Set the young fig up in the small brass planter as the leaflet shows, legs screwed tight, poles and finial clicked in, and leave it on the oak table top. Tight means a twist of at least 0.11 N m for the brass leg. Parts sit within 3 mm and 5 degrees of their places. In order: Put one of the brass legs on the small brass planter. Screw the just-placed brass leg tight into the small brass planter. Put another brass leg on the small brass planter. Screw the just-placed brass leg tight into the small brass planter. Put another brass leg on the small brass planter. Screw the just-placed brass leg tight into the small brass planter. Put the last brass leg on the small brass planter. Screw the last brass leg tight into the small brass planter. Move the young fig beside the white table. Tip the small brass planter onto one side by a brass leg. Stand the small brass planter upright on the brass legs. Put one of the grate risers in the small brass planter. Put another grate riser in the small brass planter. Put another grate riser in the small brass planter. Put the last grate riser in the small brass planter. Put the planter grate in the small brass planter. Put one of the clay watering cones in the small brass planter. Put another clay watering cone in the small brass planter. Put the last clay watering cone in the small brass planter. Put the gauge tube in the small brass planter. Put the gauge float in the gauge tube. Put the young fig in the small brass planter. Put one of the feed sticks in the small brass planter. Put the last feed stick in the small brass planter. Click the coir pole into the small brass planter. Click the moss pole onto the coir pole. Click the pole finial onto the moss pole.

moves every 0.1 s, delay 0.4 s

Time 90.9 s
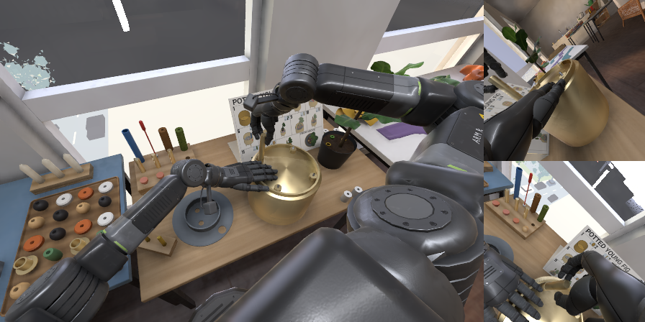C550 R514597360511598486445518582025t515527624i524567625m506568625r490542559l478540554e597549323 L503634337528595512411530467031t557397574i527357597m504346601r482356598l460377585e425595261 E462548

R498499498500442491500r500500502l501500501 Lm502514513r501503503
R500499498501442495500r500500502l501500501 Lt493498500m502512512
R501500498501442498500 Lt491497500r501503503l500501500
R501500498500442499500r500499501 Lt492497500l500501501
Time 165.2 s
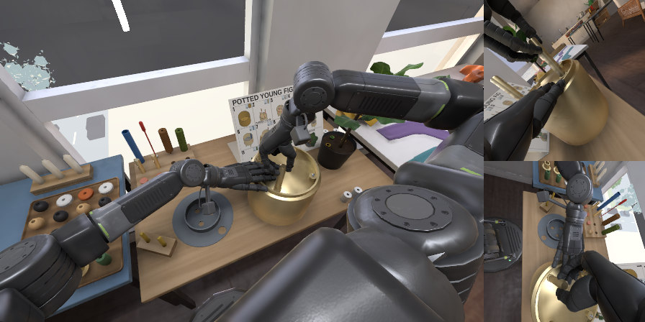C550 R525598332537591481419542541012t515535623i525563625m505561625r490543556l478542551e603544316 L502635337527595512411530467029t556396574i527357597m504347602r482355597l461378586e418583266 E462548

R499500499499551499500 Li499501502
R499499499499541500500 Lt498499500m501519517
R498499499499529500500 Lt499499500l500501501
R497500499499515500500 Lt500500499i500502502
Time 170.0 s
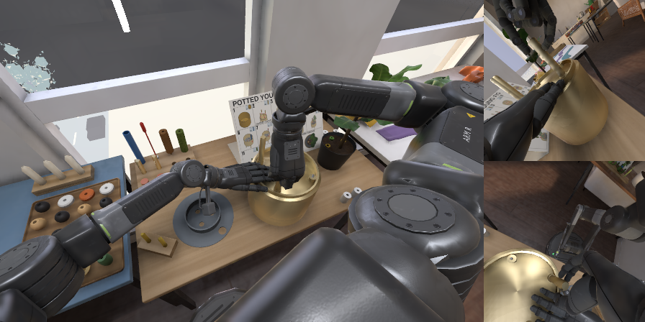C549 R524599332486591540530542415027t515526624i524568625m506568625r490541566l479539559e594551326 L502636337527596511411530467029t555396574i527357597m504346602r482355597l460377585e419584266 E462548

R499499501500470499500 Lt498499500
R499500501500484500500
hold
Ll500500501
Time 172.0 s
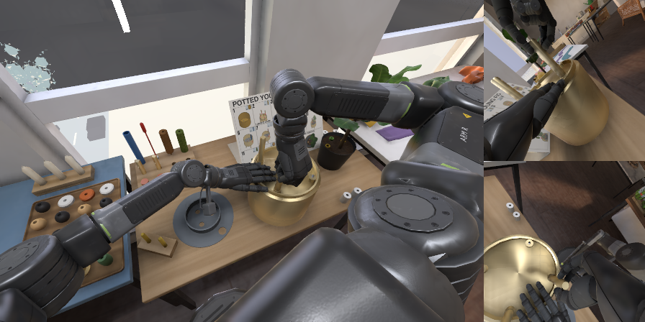C549 R524599332479591536547542422013t515536624i524563626m506565625r490541564l479539558e593551327 L502635337527596512410530467029t556396574i527357597m504348603r482355597l460377585e419583266 E462548

Rr500500497l500500498 Lt499500500m501515513l499500498
Lt498499500l499499497
Rr500501497l500501498 L497510498t498499500i500501501m501515513l499499497
R499499500501502500500 Ll499499497
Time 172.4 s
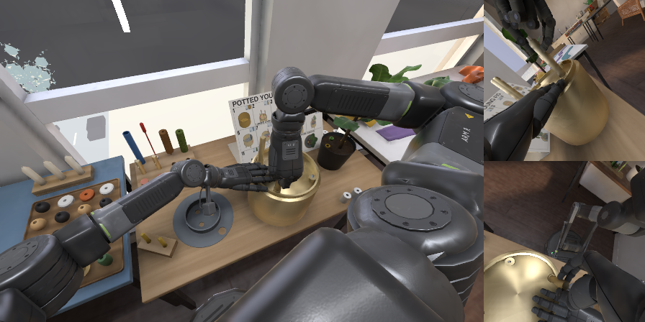C549 R524599332494591541514542410013t515536624i524563625m506565625r490541561l479540555e594551326 L502635337527596512410529467030t556396574i527355596m505348603r482355597l460377585e419583266 E462548

R498499500501508500500 Lt499500501i500501501l499498495
R498499500501513500500r499501499l500501499 Lm501515514l499498496
R498499500501516500500 Ll499498495
R498499500501517500500t504522491i497488496m500488495r499501499l500501499 Ll499498495
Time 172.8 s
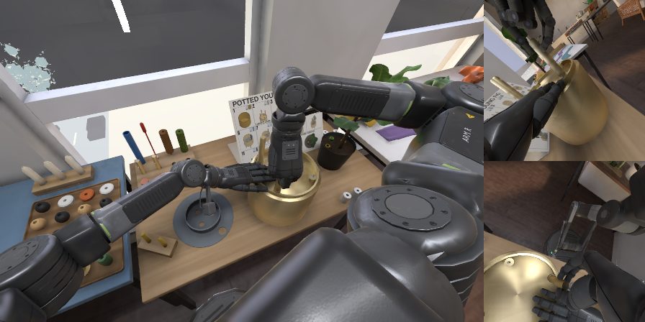C549 R524599332493591541514542410013t515536624i524563625m506565625r490541558l479540553e594551326 L502635337526596512410529467029t555396574i527356596m504347602r482355597l460376584e419583266 E462548

R498499500500517500500t503521492i497489497m500489496r500501499 Ll499498495
R499499500500517500500t503522491i498488496m500488495 L498509498r500501501l499498495
R499499500501517500500t503521492i498488496m500489496 Li500501501l499498494
R498499500501517500500 Lr500501502l499498494
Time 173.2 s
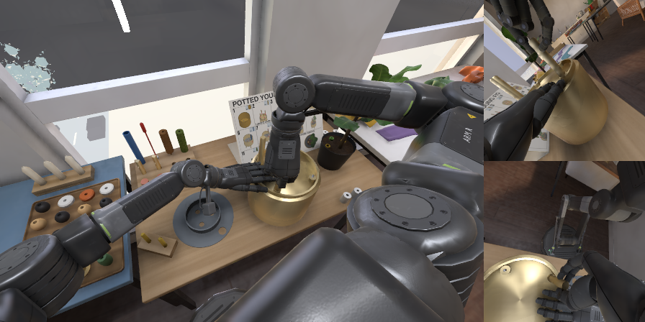C549 R524599332503591542494542409013t515536624i524563625m506565625r490542556l478542551e595551326 L502636337527596511410529467030t556396574i527356596m504346601r482355597l460374581e419583266 E462548

R498499500501516500500 L498509499l499498495
R499499500501516500500 Lt499500500i500502502l500501502
R499499500501517499500 Lm501517516r500500501l501503504
R499499500501517499500
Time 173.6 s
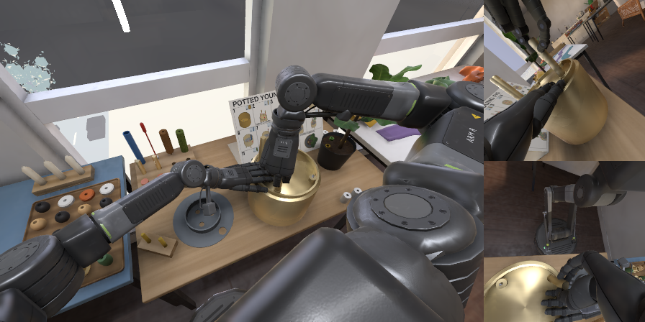C549 R524599332513591539472541413013t515535624i524563625m506565625r490543556l478542551e596550325 L502636337527596511410529466030t556396574i527356596m504346601r482355597l459373579e419583266 E462548

R499499500501517500500 Lr501500500l501502503
R499499500501517500500 L498510498t498500501r501501501l500502502
R499499500500517500500
R499499500500516499500t503523491m500489495 L497510498m500517516l500502502
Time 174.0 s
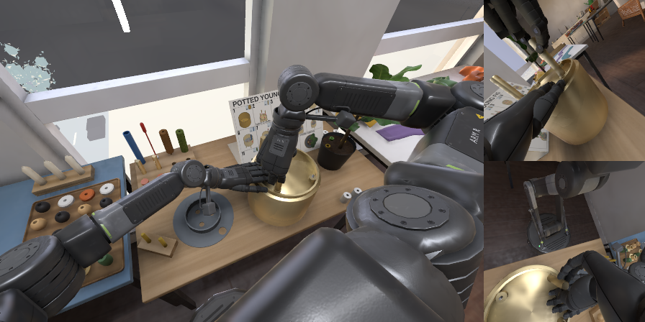C549 R524600332521591536455542421013t516535624i524563625m506565625r490543556l478542551e597549324 L502636337527596511410529466030t556396574i527356596m505346601r482354597l459375582e419583266 E462548

R499499500501516499500t504526488i497486495m500487494 Lt497499500i499502502r500501501
R499499500501517499500t503523491i497488496m500489495 Lt499499499m500518516r500500499l500501502
R499498500501517499500t504526489i497486495m500487494 Li499502503r500501500
R499498500500517499500t503523490i498488496m500488495 Li500502503r500500499
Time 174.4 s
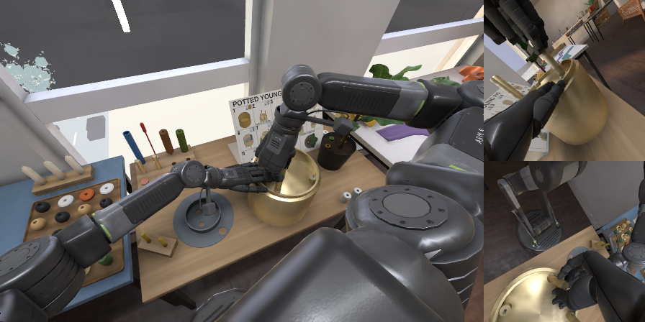C549 R524600332529591529437541435013t515535624i524563625m506565625r490543556l478542551e598548323 L502636337527595512411530466031t556397575i527356596m505346601r483355598l460377584e419584266 E462548

R499499500500516499500t504526489i498486495m500487494 Lt497499500r500499498l501502502
R499499500501516499500t504529486i497485494m499485493 Lr500499498
R499499500501517499500t505530486i497484494 Li500501501r500499497
R499498500500517499500 Lt496498500r500499497
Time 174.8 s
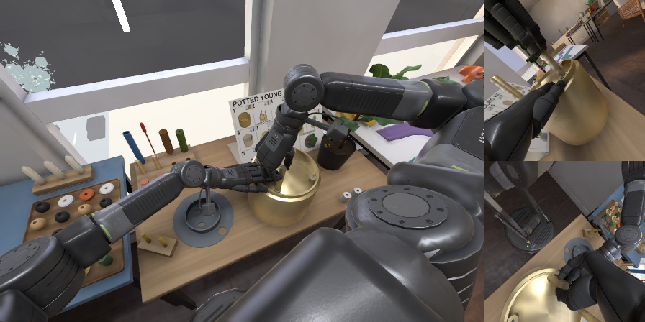C549 R524599332536591521421542454013t515535624i524563625m506565625r490543556l478542551e599547321 L502636337528595512411530467030t556396574i527357597m505347602r482356599l460376585e419584266 E462548

R499498501500517499500t504522491i498488496m501489495 Lt498499500r500498496
R499498501500517499500 Lt497499500m500517515r500498495
R499499500501517499500t504525489i498487495m500487494 Lr500497494
R499499500501516499500t504522491i498488496m500488495 Lr500498496
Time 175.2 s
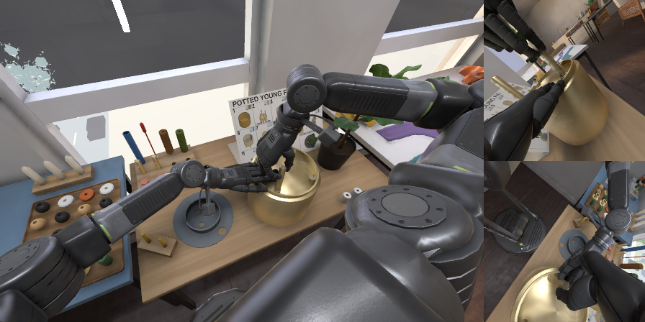C549 R524600332540591513414542472012t515536624i523563625m505564625r490543556l478542551e600547320 L502636337527595512411530467029t555396574i527357597m504347602r482356599l460378586e419584266 E462548

R499498500500516499500t504525489i498487495m500486494 Lr500501501l500501501
R499498500500517499500t506528487i497485495m500485494 Lr500502504
R499499500500517499500t507530486m499484493
R499499500500517499500 Lt498499500l499500501
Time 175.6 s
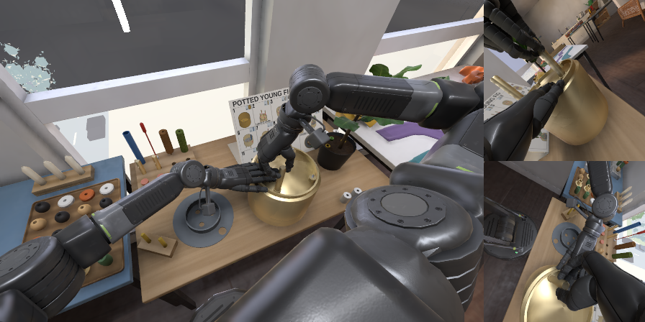C549 R524600332542591502409542496013t514535624i524562625m506565625r490543556l478542551e601546319 L502636337527595511410530467029t555396574i526356597m504346602r482353593l460377585e419584266 E462548

R499499501500517499500m499483493
R499499501500516499500 Lm501518516l500501501
R499499501500512499500 Lt498500500l500501501
R499499501500508498500t510530485 Lt499500500
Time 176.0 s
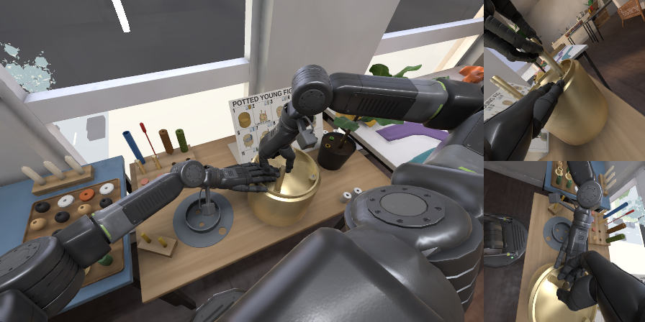C549 R524600332540591491411541518013t513536624i524562625m506566625r490543556l478542551e602545317 L502636337527595511410530467029t555396574i526356597m504346601r482355597l460377585e419584266 E462548

R499499501500506498500 Li501502502l500502501
R499499501500506498500t512530485m499483492 Lt498499501
R500499501500506498500 Ll500502502
R500499501500506498500 Ll500500501
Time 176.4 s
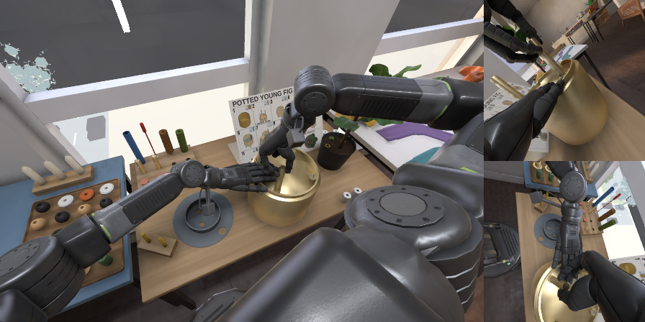C549 R524600332538591485415541533012t511536624i523561625m506566625r490543556l478542551e603544317 L502636337527596511410530467029t555396574i526356597m504346601r482355597l460376584e419584266 E462548

R499498501500506498500 Lt499500500m501518517
R499498501500506498500 Lt498500500l501501502
R499499501500506498500t513530486
R499499500500499500500 Lt498499500m501518516
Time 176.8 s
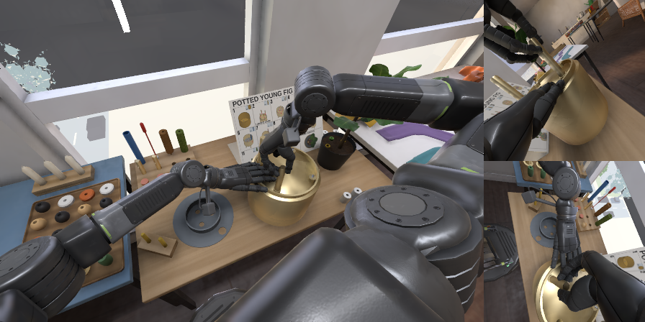C549 R524600332536591481418541540012t511536623i524561625m506565624r490543556l478542551e603544316 L502636337527596511411530467030t555396574i527357597m504346601r482355597l460377585e419584266 E462548

Lt500499500m501517516l500502502
Rt514530485i497486494 Lt499499500
Lt498499500l500501501
Lt496499500m501516515l500501501
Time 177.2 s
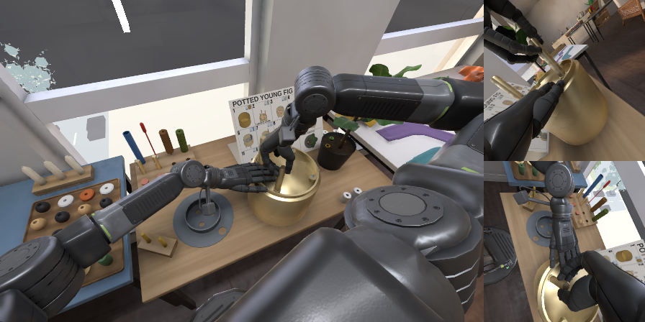C549 R524600332535591479420541544012t512536623i524561625m506565624r490543556l478542551e603543316 L502636337527595512411530466030t555396574i527357597m504346602r482355597l460377585e419584266 E462548

Rt511523490i498489496m500487495
R498500500t504508498i499496499m500495499 L498509498t499500500
Rt500499500i500501500m500501500 L498507498t498500500m500516515l499502501
Rt500499500m500502500 L498499499
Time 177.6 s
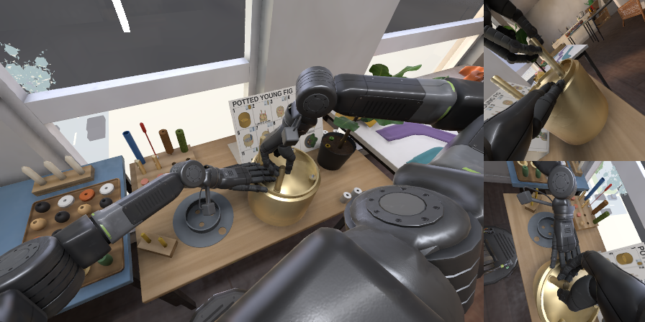C549 R524600332535592480419540543012t512536623i524561625m506565624r490543556l478542551e603543316 L502636337527595512411530467030t556396574i527357597m505346602r482355597l461377585e419584266 E462548

R499499500t501499500i500502500m500503500 L496489498t497499500l500502502
R499491500t501499500i500503500m500503500 L489478494t499499500i500500501m501516514l500499500
R498483501500501500500t501493500i500506500m500506500r500499501l500499501 L480471486498498504500t501500500i500499499m501516512l500498499
R491479505500505501500t502491500i499507500m500506501r500497503l500500503 L469469472499496502500t502501500m501509505e457480484
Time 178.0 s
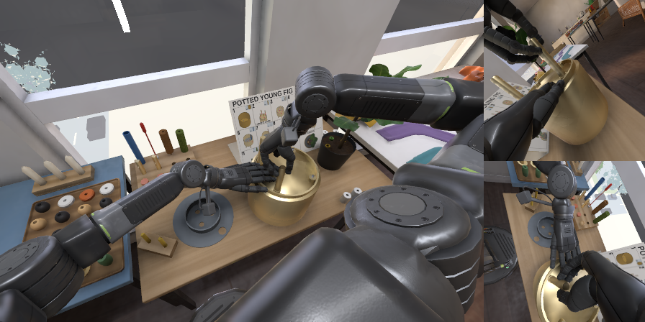C549 R524600332535591480419541543015t511533624i524562625m506566624r490543556l478542551e603543316 L502635337526596511410529466029t554396574i527357598m504347603r482355597l460379586e419583266 E462548

R482481511500509502500i499505500m500503501r500498506l500499503 L462471457500494501500i500498497m500492494e447482471
R467489522500515504500i500502500m501499500r500499504l501498506 L462476447500495501500i500497497m499487490e446482464
R454499530500521506500t501498500m501497500r500500503l501499503 L467480442t501500500m499489491e452482461
R447507534501523508500r500500502l500500503 L474486437499501500500m499491491e459487459
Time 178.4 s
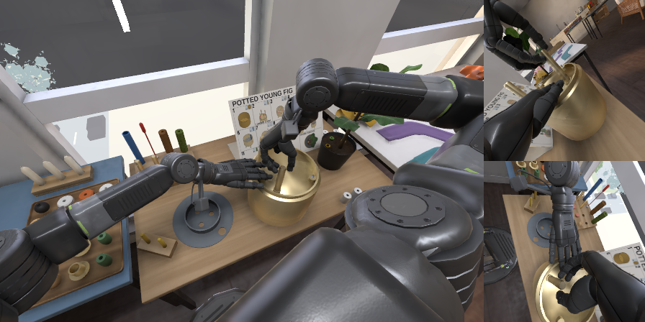C550 R523594332534592479420540545028t513527624i524569625m506572624r490541557l478541552e602544317 L494625330523597510410525463018t554396574i527359600m505366618r482355597l460377585e407575263 E462548

R444510534502523508500r500500502l500500502 L479487435499504499500i500499498m500493493e465489458
R443513531503523507500r500500502 L484489434498506500500
R442514528503524507500r500500502 L488490437498506500500i500501500
R442516526504524507500r500500502l501500501 L494493452499504500500i500501501
